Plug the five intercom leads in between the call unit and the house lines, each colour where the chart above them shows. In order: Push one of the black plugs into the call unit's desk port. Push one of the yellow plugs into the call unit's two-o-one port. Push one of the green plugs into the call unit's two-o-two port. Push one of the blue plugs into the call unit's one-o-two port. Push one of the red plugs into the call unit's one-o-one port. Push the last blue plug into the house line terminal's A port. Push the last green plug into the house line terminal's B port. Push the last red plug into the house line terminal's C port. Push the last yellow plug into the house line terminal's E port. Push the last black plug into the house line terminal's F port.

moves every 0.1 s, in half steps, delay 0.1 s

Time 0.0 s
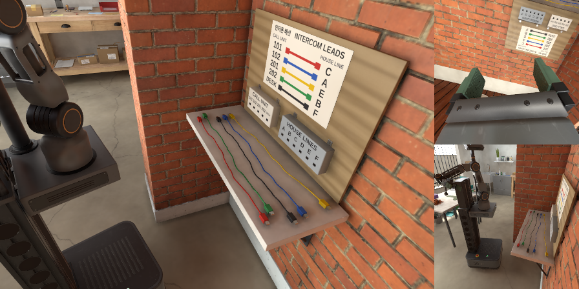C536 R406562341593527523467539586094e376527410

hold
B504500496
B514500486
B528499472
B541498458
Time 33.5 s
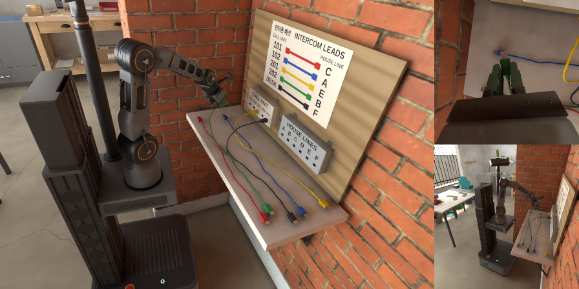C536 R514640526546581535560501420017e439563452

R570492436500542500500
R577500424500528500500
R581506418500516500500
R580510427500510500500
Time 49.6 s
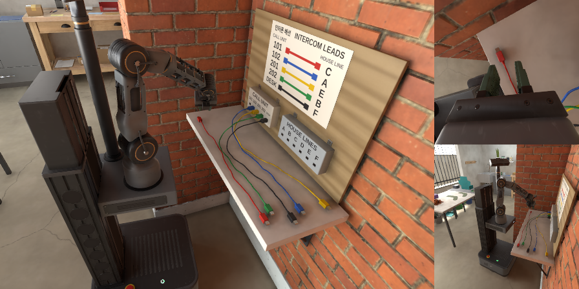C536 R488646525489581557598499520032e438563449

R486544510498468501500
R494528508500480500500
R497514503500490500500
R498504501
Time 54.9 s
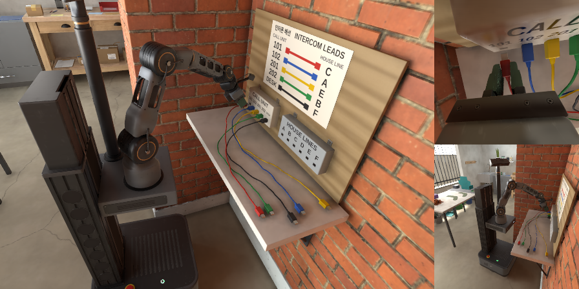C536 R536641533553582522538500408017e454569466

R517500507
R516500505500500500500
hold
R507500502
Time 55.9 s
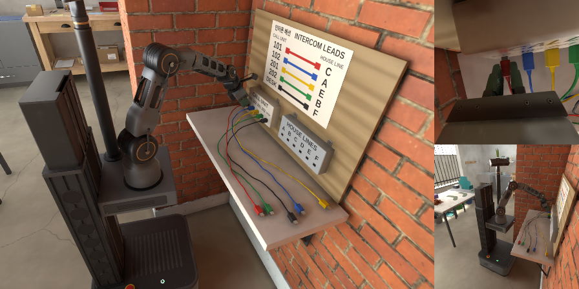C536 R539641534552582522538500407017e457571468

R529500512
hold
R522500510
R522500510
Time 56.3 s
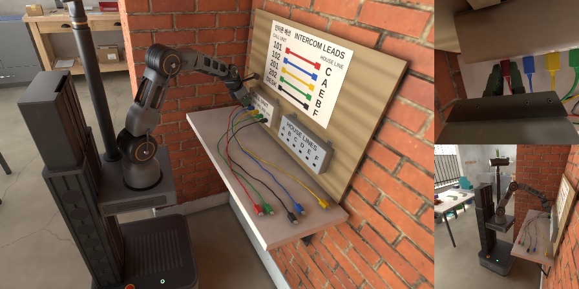C536 R540641534551583521538500407017e458571468

hold
R520500511
R513500507
R505500503
R500500500
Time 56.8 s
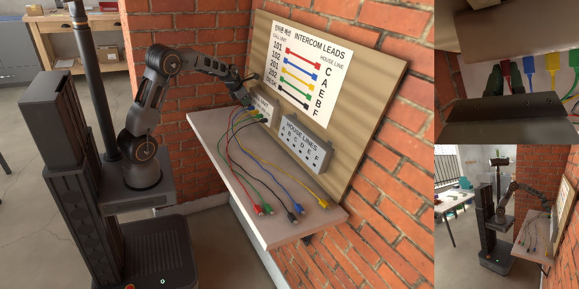C536 R540641534552583521538500407017e457571468

R497500499
hold
hold
R497498499500500500515
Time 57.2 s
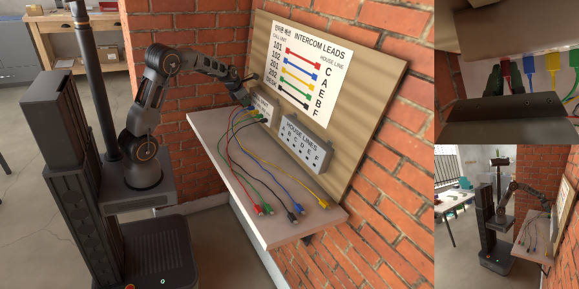C536 R540641534553582522538501407017e457571468

hold
hold
hold
hold
hold
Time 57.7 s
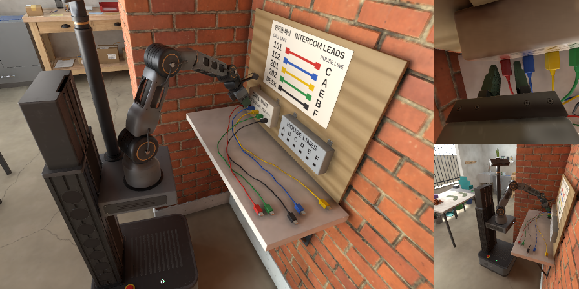C536 R539641534553582522538501407032e457570467

hold
hold
R483478493
R469456480
R472450450500504500500
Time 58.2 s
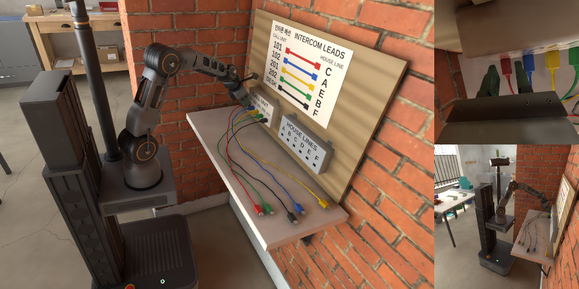C536 R537638533553582522538501407032e453568464

R490466419500512500500
R512484398500528500500
R528496389499542498500
R539504383497544499500
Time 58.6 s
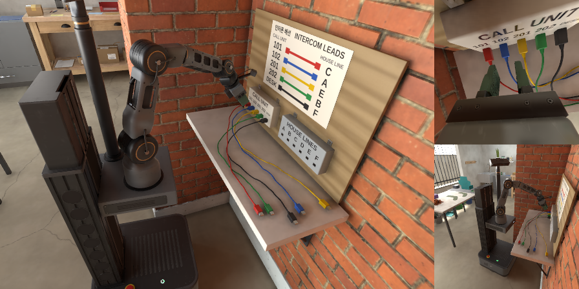C536 R537632513557582512520501402032e447565456

R540506379497542499500
R540506379499540498500
R540506381499540498500
R542506378498538501500
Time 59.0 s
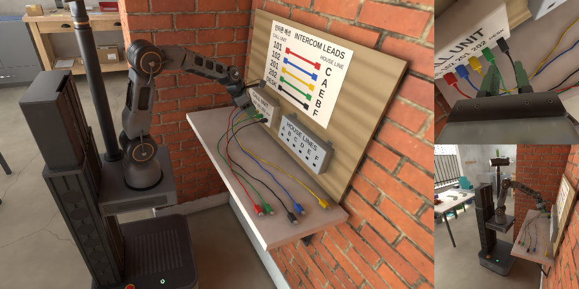C536 R545633490558581497494500400032e447564452

R540506379498538501500
R540506379499540498500
R540506379497540499500
R540506379497538499500
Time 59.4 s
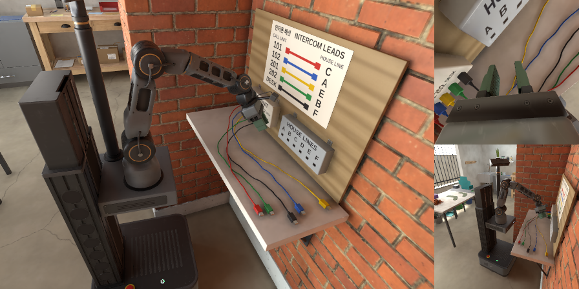C536 R553634465555581481467500406032e451565449

R540506379497538499500
R540506379499540498500
R538506379499540498500
R538506379497540499500
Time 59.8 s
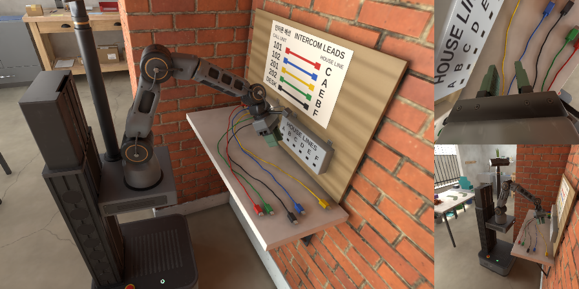C536 R562635439548581466442500419032e459568446

R538508379497540499500
R536516386497544499500
R532528394497546499500
R528546414497538499500
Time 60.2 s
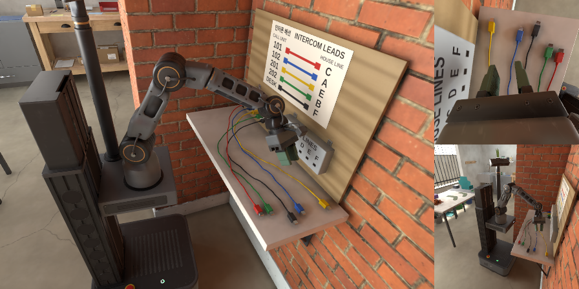C536 R569638415536580452420499440032e472574441

R524560434499528498500
R514562456499522498500
R509554474499518498500
R503534489499512498500
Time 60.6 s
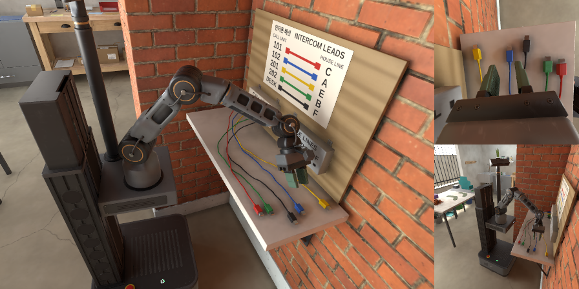C536 R573650402526580445409500458032e482581438

R503516495
R499506498
hold
R500500500
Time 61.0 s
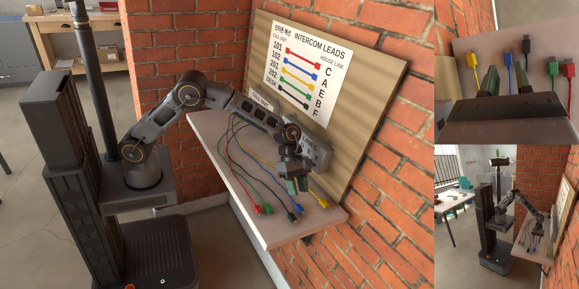C536 R573653401524579444408500461032e483582438

hold
hold
R504522492498506501500
R505542484499512503500
R506548479
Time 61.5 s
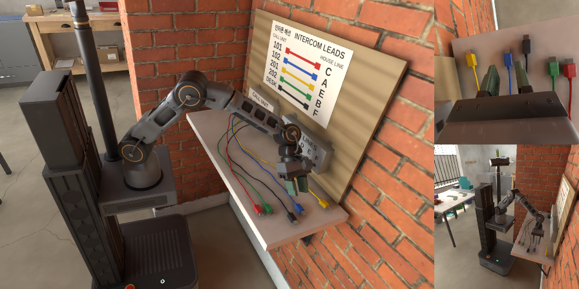C536 R574656400522579443407500464032e486585437

R505536482
R503522489
R503512495
hold
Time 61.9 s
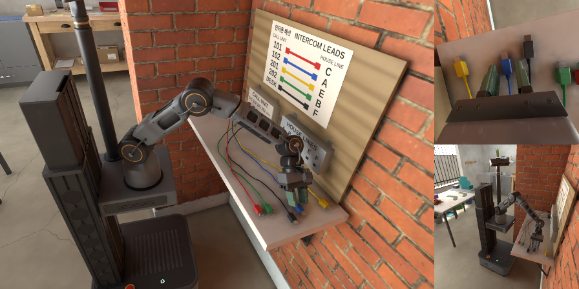C536 R575663397520579442406499466032e489587436

hold
R500502500
hold
R500500500
hold
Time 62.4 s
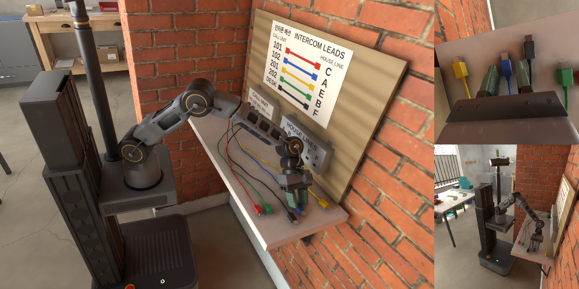C536 R575663397520579442406499466032e489587436

R500500500500500500468
R500502500
R501504502
hold
hold
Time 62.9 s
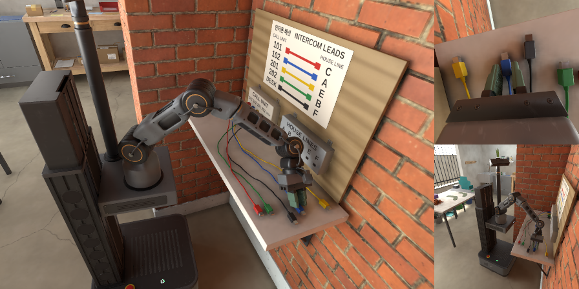C536 R575664397520579442406499466017e489588436

hold
hold
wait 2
R501470502500488500500
R500440506500474500500
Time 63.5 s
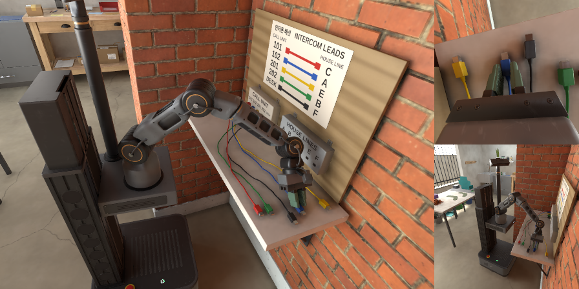C536 R575662397522579443407499463017e488586436

R493422525502460499500
R486426548502452499500
R481442560500444500500
R480462565500438500500
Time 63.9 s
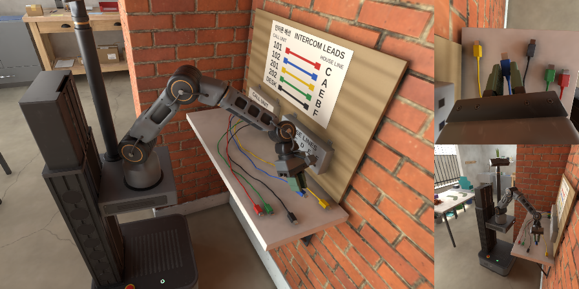C536 R572646408543579457429500429017e474575438

R479476574500434500500
R472478586500432500500
R468482592500432500500
R468484592503434501500
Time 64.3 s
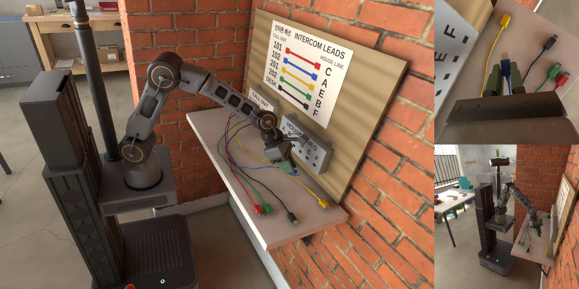C536 R567642423558579479466500406017e461568441

R468488594503436501500
R468490598501438502500
R465496609500444500500
R465500618503448501500
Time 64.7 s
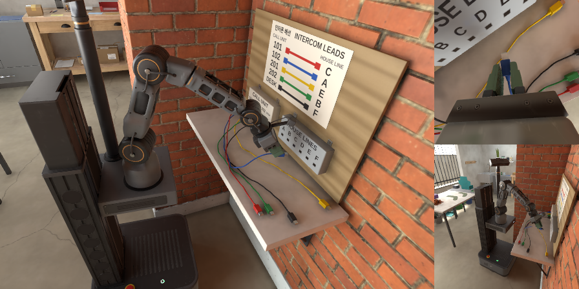C536 R559640444561579506509500400017e452565443

R473504609503450501500
R487506592501456502500
R509508569501474502500
R524508549
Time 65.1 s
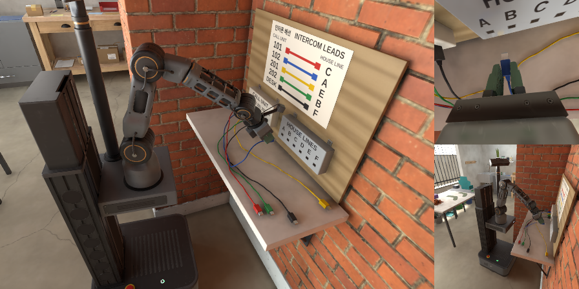C536 R556641464556579523538500407017e452565445

R523506526
R514502510
hold
R503500501
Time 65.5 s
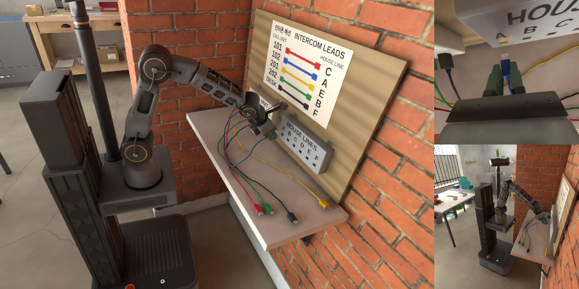C536 R560642467556580523538500408017e455566446

hold
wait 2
R506496500
R513494502
R516496505
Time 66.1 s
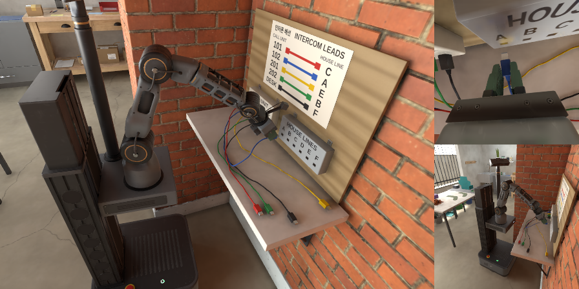C536 R561641467556579523538501408017e457567447

R517498507
R517500507
R516498505
R509500503501500497500
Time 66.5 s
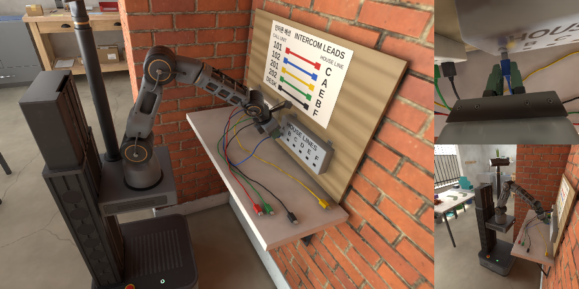C536 R564641469556580523538500407017e459568447

hold
hold
hold
R514498506
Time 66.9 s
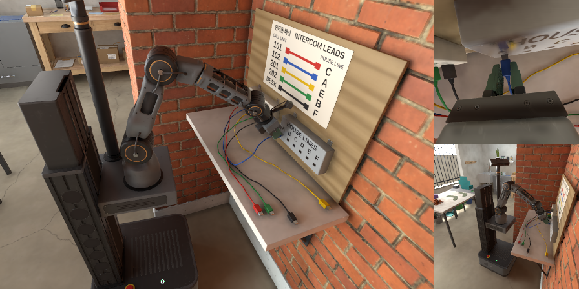C536 R564641469556579524538501408017e459568447

R524500509
R526500511
R529500512
R522500510
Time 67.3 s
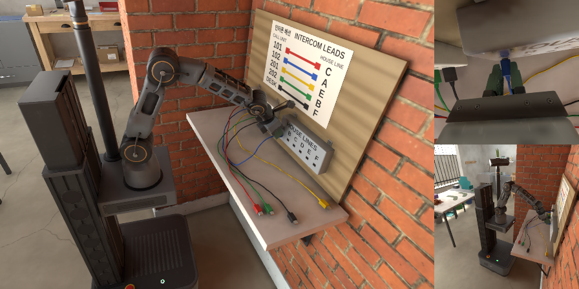C536 R567641470555580523538501408017e462569448

R522500510
hold
hold
R513500507
R505500503
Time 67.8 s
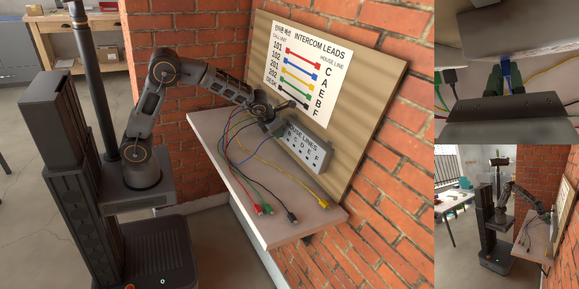C536 R567641470555580523538501408017e462569448

R500500500
R496500501
R496500501
R496500501500500500500
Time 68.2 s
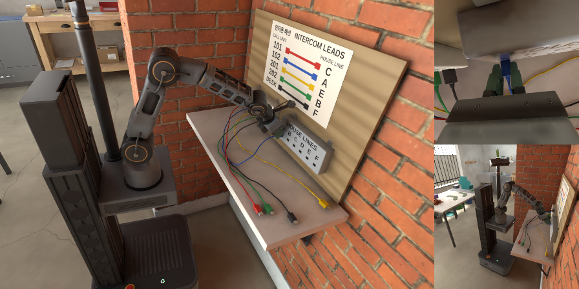C536 R567641470557579524538500407017e461568448

hold
hold
R500500500500500500500
hold
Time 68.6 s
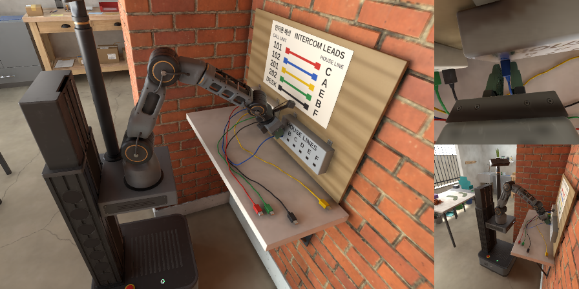C536 R567641470557579523538500407017e461568448

hold
hold
R498500501500500500515
hold
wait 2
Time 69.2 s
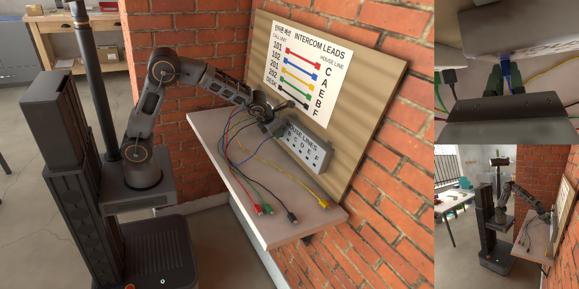C536 R567641470557579523538500407021e461568448

hold
hold
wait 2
R482476491500500500492
R462456480500502500500
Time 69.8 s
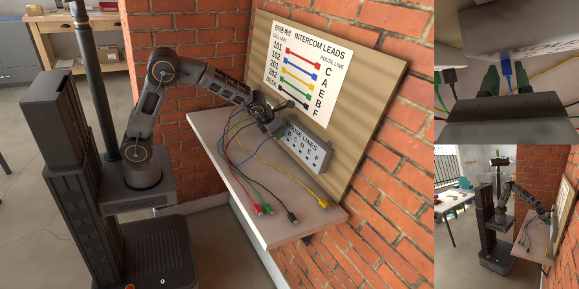C536 R566641470557579523538500407032e459568447

R453454456500508500500
R456468434501516502500
R467486422501536502500
R476498417501554502500
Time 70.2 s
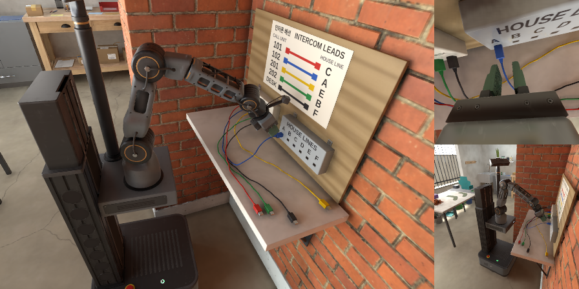C536 R557632459558579518529501404024e447564445

R480506408501564502500
R478510394500566500500
R475512386500566500500
R478512388501566502500
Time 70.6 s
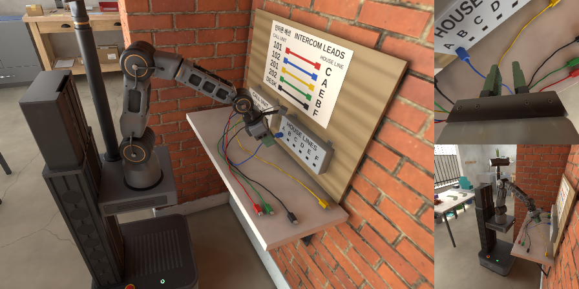C536 R552634438560580491484501401024e443563443

R478512394499566503500
R479514400499568503500
R481522412500566500500
R486532421500562500500
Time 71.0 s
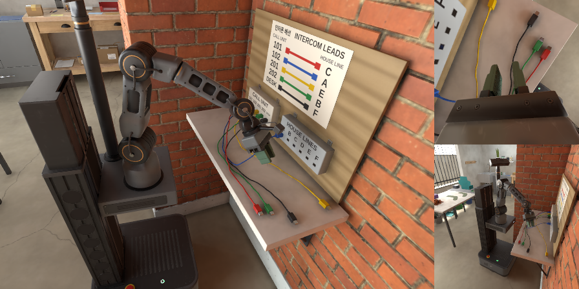C536 R547636416548581465440501420024e447564442

R489548432499556503500
R495560443499550503500
R498560461500542500500
R501548477500532500500
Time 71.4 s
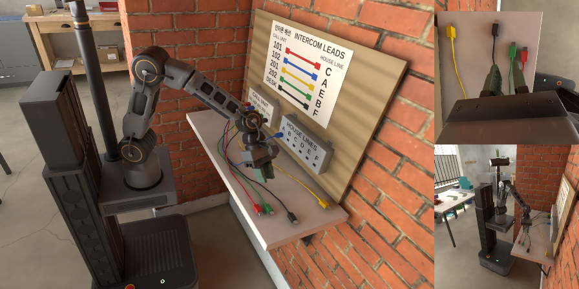C536 R546647403530581450414500449024e458567439

R501532489500520500500
R501516496500510500500
R502504499
hold
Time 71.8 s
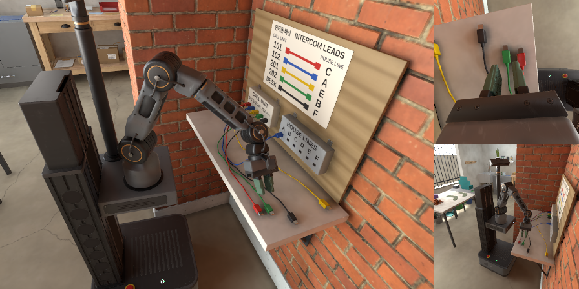C536 R546653400523581446408501461024e462569439

R500502500
hold
R500500500
hold
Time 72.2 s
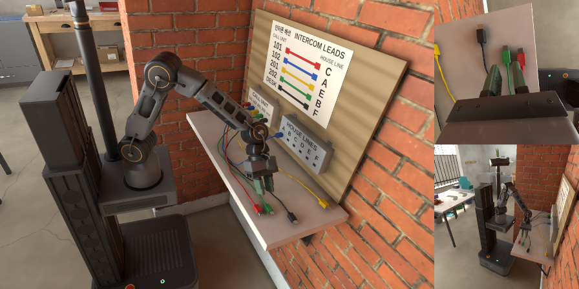C536 R546653401523581446408501461024e463569439

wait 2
R505514490498504501500
R509530482498508501500
R511538480501508502500
R509534482
